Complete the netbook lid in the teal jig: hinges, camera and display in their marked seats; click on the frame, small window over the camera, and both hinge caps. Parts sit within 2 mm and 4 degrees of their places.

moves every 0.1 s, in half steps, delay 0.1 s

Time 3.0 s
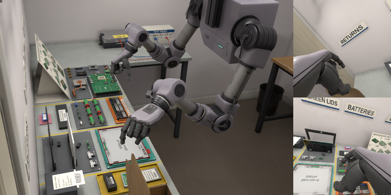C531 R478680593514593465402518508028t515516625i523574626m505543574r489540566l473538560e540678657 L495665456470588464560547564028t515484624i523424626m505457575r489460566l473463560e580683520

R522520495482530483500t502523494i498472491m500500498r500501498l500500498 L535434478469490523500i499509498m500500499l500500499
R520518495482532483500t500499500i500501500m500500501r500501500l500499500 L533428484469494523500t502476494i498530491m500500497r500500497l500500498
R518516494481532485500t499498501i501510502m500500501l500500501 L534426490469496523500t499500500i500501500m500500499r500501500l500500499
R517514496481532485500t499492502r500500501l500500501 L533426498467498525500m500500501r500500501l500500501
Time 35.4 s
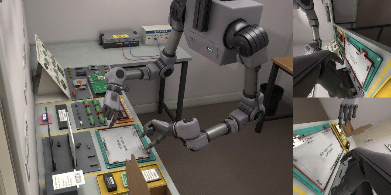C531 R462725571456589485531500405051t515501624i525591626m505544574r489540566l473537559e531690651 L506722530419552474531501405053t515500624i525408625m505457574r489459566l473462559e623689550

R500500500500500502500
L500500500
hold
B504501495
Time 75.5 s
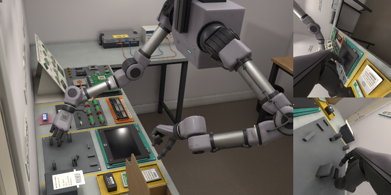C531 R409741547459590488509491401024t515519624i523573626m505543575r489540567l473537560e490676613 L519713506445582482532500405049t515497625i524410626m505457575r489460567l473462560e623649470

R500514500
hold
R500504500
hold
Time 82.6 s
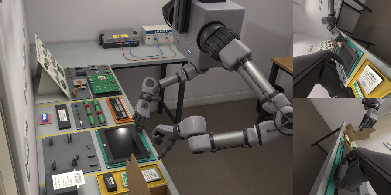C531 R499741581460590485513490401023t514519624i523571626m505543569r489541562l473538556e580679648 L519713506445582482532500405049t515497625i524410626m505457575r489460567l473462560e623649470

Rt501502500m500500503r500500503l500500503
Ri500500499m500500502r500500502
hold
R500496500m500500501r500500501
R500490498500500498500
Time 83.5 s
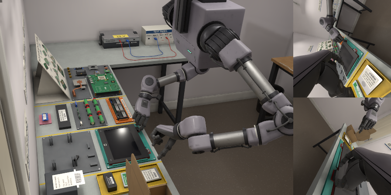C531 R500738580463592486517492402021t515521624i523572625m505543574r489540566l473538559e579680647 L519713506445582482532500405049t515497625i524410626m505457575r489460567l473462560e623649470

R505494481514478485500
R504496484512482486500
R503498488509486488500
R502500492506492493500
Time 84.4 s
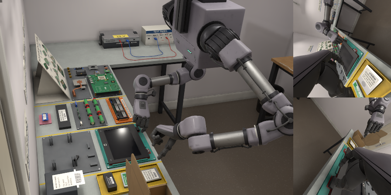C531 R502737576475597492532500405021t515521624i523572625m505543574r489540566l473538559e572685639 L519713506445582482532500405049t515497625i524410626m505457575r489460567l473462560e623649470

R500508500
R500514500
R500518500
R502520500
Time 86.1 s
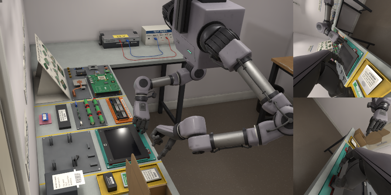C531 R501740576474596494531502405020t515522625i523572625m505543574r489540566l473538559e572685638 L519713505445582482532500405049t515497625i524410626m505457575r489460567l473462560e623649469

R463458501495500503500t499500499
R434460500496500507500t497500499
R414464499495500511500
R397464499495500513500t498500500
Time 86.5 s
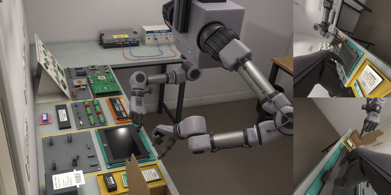C531 R494733576473596491532501405021t517521625i523572625m505543574r489540566l473538559e565687640 L519713505445582482532500405049t515497625i524410626m505457575r489460567l473462560e623649469

R395466500497500514500
R397468500497500512500 L500500500
R407472499495500511500
R430478499496500509500
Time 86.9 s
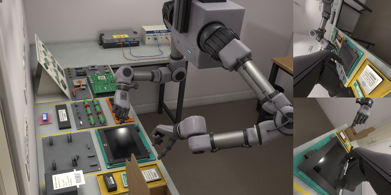C531 R473725576465593489532500405022t515521625i523572625m505543574r489540566l473538559e546691643 L519713505445582482532500405049t515497625i524410626m505457575r489460567l473462560e623649469

R454486501498500508500
R477494500
hold
hold
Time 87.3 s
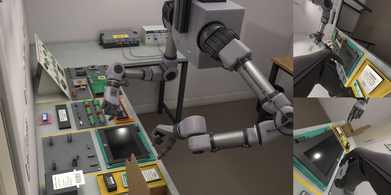C531 R462722576460591487532500405021t515521625i523572625m505543574r489540566l473538559e536692644 L519713505445582482532500405049t515497625i524410626m505457575r489460567l473462560e623649469

hold
hold
B500500501
B500501507
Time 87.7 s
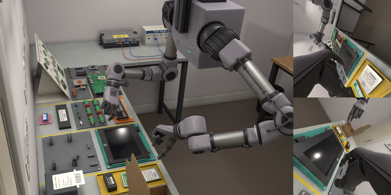C531 R462722576460591487532500405021t515521625i523572625m505543574r489540566l473538559e536692644 L519713505445582482532500405049t515497625i524410626m505457575r489460567l473462560e623649469

B501502519
B502503533
B502504547
B502505558
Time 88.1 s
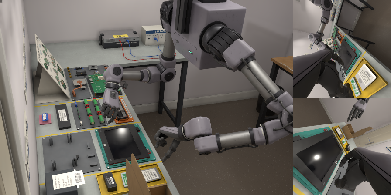C531 R462722568461591484538500408021t515521625i523572625m505543574r489540566l473538559e533692642 L524713502446582478538500407049t515497625i524410626m505457575r489460567l473462560e628649471

B503506566
B504507573
B504508577
B503508580
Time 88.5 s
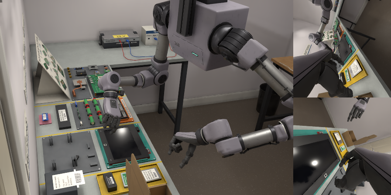C531 R466722546464591477555501417021t515521625i523572625m505543574r489540566l473538559e522692632 L540713492452582468555501417049t515497625i524410626m505457575r489460567l473462560e647649482

B503507577
B503507574
B503507567
B503506557
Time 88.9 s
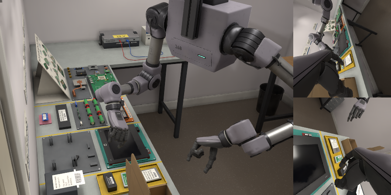C531 R476722522470591470572501431021t515521625i523572625m505543574r489540566l473538559e512692618 L560713486460582459572501431049t515497625i524410626m505457575r489460567l473462560e667649500

B502504547
B502503534
B501502520
hold
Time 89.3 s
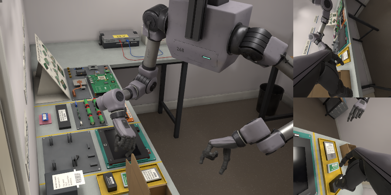C531 R484722509474591466580501440021t515521625i523572625m505543574r489540566l473538559e507692608 L571713484465582454580501440049t515497625i524410626m505457575r489460567l473462560e677649513

hold
R500500502
hold
hold
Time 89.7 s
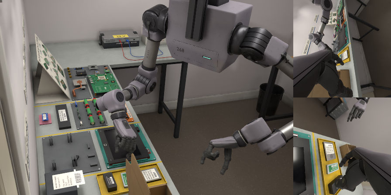C531 R485722509475591466581500441021t515521625i523572625m505543574r489540566l473538559e507692607 L572713484465582454580500441049t515497625i524410626m505457575r489460567l473462560e678649514

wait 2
Rt500498500i500503501
Rt500489501i501513502
Rt500477501i502524502
Rt500472498i502527498
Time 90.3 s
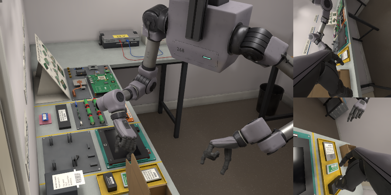C531 R485722509475591466581500441027t515518625i523577627m505543574r489540566l473538559e507692607 L572713484465582454580500441049t515497625i524410626m505457575r489460567l473462560e678649514

Rt501478497i502518497
Rt500488497
hold
Ri500502499
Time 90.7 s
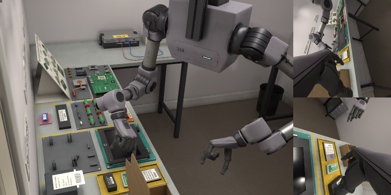C531 R485722509475591466581500441069t515489623i526603625m505543574r489540566l473538559e507692607 L572713484465582454580500441049t515497625i524410626m505457575r489460567l473462560e678649514

Rt500505501i500499500
R493502502t500509502i500496501
R484502504500498500500t500511501i499495500
R471504507498496500500t500511500i499494499
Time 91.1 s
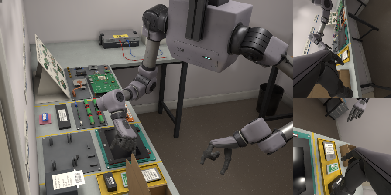C531 R484722509475591466581500441064t515492624i525599627m505543574r489540566l473538559e506692607 L572713484465582454580500441049t515497625i524410626m505457575r489460567l473462560e678649514

R458508510497494497500t500511495i500496498
R447510513497494497500t500511490i500497498
R440510516497492497500t500510486i500496496
R440510516497492497500t500510489i499493493
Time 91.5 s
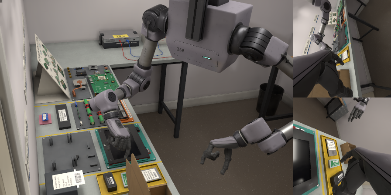C531 R477723511477590464583498444044t515508620i525591626m505543574r489540566l473538559e497690610 L572713484465582454580500441049t515497625i524410626m505457575r489460567l473462560e678649514

R438512515497492497500t500510494i499491489
R441512514497494497500t500510497i499491487
R440512516497492497500t500507499i499491491
R440510516497492497500t500505500i499491496
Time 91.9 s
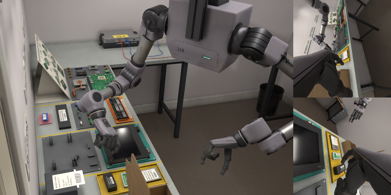C531 R464726514482590460586495449025t515521609i524579614m505543574r489540566l473538559e487686612 L572713484465582454580500441049t515497625i524410626m505457575r489460567l473462560e678649514

R440512518498492500500i499490499
R440510516496494499500t500501500i499495500
R440512516497494497500t500499500i499495500
R440512516497492497500t500500499
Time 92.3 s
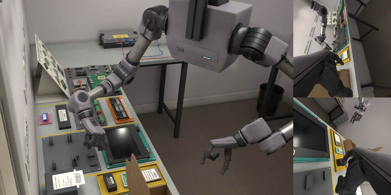C531 R452728517486589457588492454015t515526609i523568609m505543574r489540566l473538559e478683611 L572713484465582454580500441049t515497625i524410626m505457575r489460567l473462560e678649514

R443510514499492498500t500501500
R443512514497492497500t500499500
R445516513497492497500t501505498i500493497m500500498r500500498l500500499
R454526511497490497500t500501500i500499500m500500501r500499500l500499500
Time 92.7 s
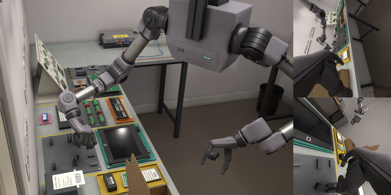C531 R440730521491589454591488459014t515526608i523565610m505543574r489540566l473538559e471680608 L572713484465582454580500441049t515497625i524410626m505457575r489460567l473462560e678649514

R469536507495488497500t500503499i500498499m500500501r500499500l500499500
R484538504495488497500t499500501i500503502m500500501r500500501l500500501
R495532503497490497500t500500501
R498518500i500502501
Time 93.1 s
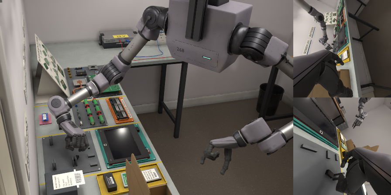C531 R433737522497587450593484467009t515529608i522563609m505543575r489539566l473537559e466678600 L572713484465582454580500441049t515497625i524410626m505457575r489460567l473462560e678649514

R500508500500498500500i500501500
hold
hold
R500506500
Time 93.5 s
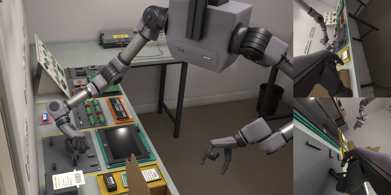C531 R433739522499586450594483470011t516528609i522565610m505543574r489540566l473537560e466677598 L572713484465582454580500441049t515497625i524410626m505457575r489460567l473462560e678649514

R500516498
R500524498
R500528498500500502500
R500522500
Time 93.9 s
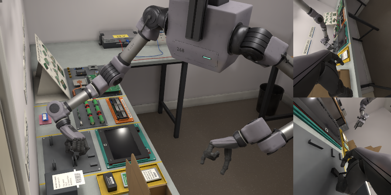C531 R433742522499587450594484470011t516528609i523565610m505543574r489540566l473537560e466677597 L572713484465582454580500441049t515497625i524410626m505457575r489460567l473462560e678649514

R500514500
R500506500
hold
R500502500
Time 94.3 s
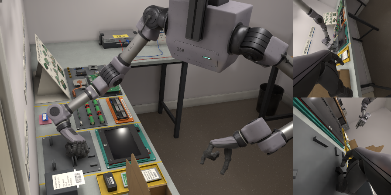C531 R433745522498586450594484470011t516528609i523565610m505543574r489540566l473537560e466677595 L572713484465582454580500441049t515497625i524410626m505457575r489460567l473462560e678649514

Rt500504500i500496500
Rt500506500i500495500
Ri500495500
Ri500495500
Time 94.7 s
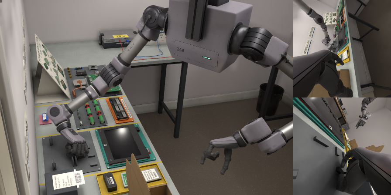C531 R433746522498586450594484470006t516531609i522562610m505543574r489540566l473537560e466677595 L572713484465582454580500441049t515497625i524410626m505457575r489460567l473462560e678649514

Rt500502500i500495500
Rt500499500i500499500
Rt500500498i500498498m500500499r500500499l500500499
Rt501502497i500497497m500500497r500500497l500500497
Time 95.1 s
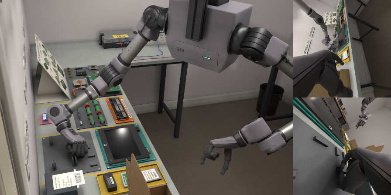C531 R433745522498586450594484470002t515533609i522558610m505543574r489540566l473537560e466677595 L572713484465582454580500441049t515497625i524410626m505457575r489460567l473462560e678649514

R500500500t501503498i500497498
Rt501504499i500496499m500500497r500500497l500500497
Rm500500497r500500497l500500498
Rt500504499m500500497r500500497l500500498
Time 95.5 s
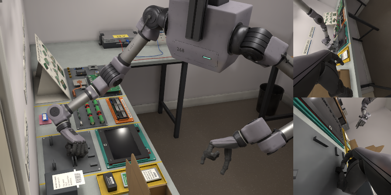C531 R433745522498586450594484470002t516533607i522557609m505544571r489540563l473537557e466677595 L572713484465582454580500441049t515497625i524410626m505457575r489460567l473462560e678649514

Rm500500497r500500497l500500498
R500498500m500500497l500500498
R500490500m500500497r500501498l500501498
R500480500
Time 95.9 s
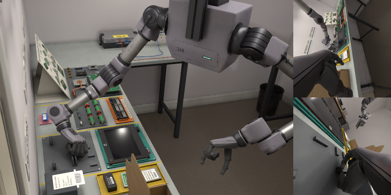C531 R433745522498586450594484470001t515533608i522556609m505544567r489540559l473537554e466677595 L572713484465582454580500441049t515497625i524410626m505457575r489460567l473462560e678649514

R500468500m500501498r500501499
R504460501t501504499r500501499l500501499
R508456502t501503499i500498499m500500501r500501500l500501500
R525464506500496500500r500500501l500500501
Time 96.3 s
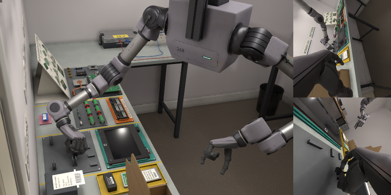C531 R433739522498586450594485470002t515533608i522556609m505544565r488541558l473539553e466678598 L572713484465582454580500441049t515497625i524410626m505457575r489460567l473462560e678649514

R550476513500492500500m500500502r500500502
R578488518500488498500m500500502l500500501
R599498523500486498500
R606504523500484498500
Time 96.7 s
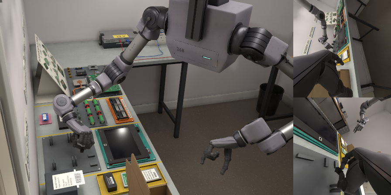C531 R443734524500587450595485474002t515533608i522556609m505544567r488542559l473539554e471680607 L572713484465582454580500441049t515497625i524410626m505457575r489460567l473462560e678649514

R610504524500482500500i500497499
R611502526500482498500t501504499
R611504526499482498500i500496498m500500499
R609504526499484498500t501505498m500500498r500500499l500500499
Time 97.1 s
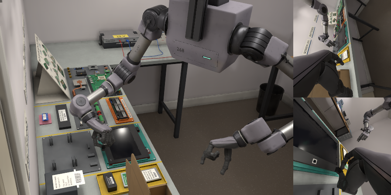C531 R466734529506587451598485485001t515533608i522556610m505544568r488542559l473539554e482684616 L572713484465582454580500441049t515497625i524410626m505457575r489460567l473462560e678649514

R610504524500484498500i500495498r500500498
R607502525500482498500m500500498
R609502526500482498500l500501499
R609504526500482500500
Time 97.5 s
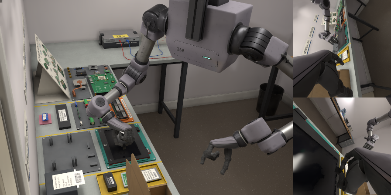C531 R489735534512587452599485497001t515533609i522556610m505544565r488542558l473539553e496687622 L572713484465582454580500441049t515497625i524410626m505457575r489460567l473462560e678649514

R605506525500482500500
R584512517500480498500
R559520513500478498500
R532522506500480498500
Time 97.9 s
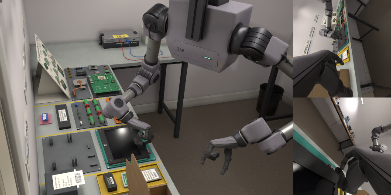C531 R510736539518587454598485510001t515533609i522556610m505544565r488542558l472540552e512688624 L572713484466582454580500441049t515497625i524410626m505457575r489460567l473462560e678649514

R514520503500484498500t501504498i500496498
R502514500500490500500t501503499i500497499m500500501r500500501l500499501
R498506500500494500500m500500502
Ri500497498r500500502l500499502
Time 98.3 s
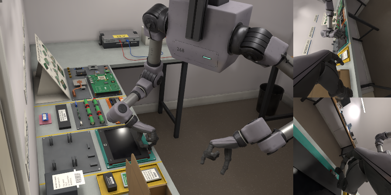C531 R514740540524587456597484521001t515533609i522556610m505544565r488542558l472540553e515689620 L572713484465582454580500441049t515497625i524410626m505457575r489460567l473462560e678649514

Rt501504498m500500502
hold
R500502500501502504500
R500504498502506509500
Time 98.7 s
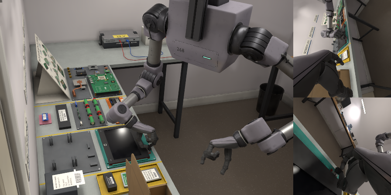C531 R514740540524587456596484522001t515533609i522556610m505544567r488542560l473539554e515689620 L572713484465582454580500441049t515497625i524410626m505457575r489460567l473462560e678649514

R500504498502508515500
R500506498501510519500
R500508500500508516500
R500510500
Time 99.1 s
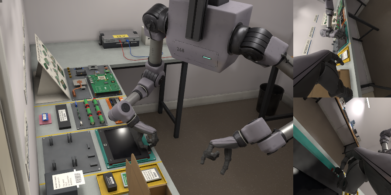C531 R514741540514589457598493517001t515533609i522556610m505544568r488542560l473539554e518689622 L572713484465582454580500441049t515497625i524410626m505457575r489460567l473462560e678649514

R500510500
R500508500
R500506500
hold
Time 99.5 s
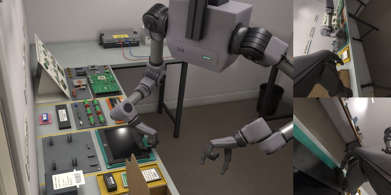C531 R514743540510589456599497515001t515533609i522556610m505544568r488542560l473539554e519689622 L572713484465582454580500441049t515497625i524410626m505457575r489460567l473462560e678649514

hold
Rt501503499i500498500
Rt500501500i500499500
Rt500499500i500501500
